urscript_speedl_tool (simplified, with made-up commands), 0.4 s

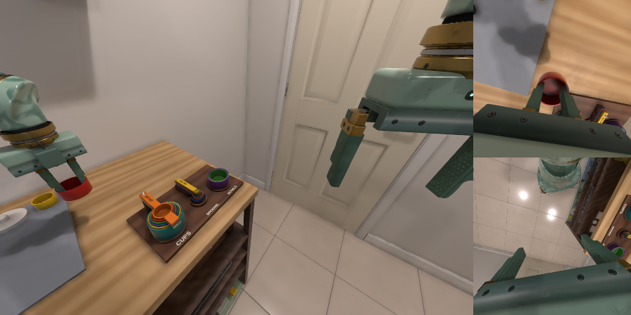R 188 133 149, 0 100 0, -99 0 15, 110. L -401 269 284, 0 100 0, 58 0 82, 32. Base. Camera 412, 0 55 83, 100 0 0

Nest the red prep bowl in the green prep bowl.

right: speedl(in_tool([0.000, 0.000, 0.000, 0.00, 0.00, 0.00]), a=5)
right: rq_move(0)
left: speedl(in_tool([-0.145, 0.229, 0.000, 0.00, -0.01, 0.00]), a=5)
left: rq_move(174)
set_base([0.000, 0.000, 0.000])
